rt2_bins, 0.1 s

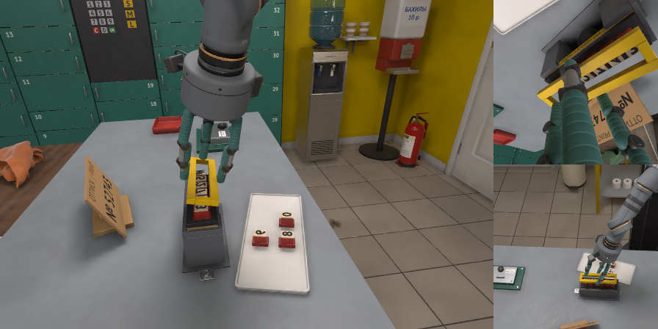R 589 -333 1018, 19 -32 -93, 7 95 -31, 58. Camera 580 158 1265, -13 -88 -45, -99 15 -2

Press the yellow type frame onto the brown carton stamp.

0 128 128 128 128 128 128 159
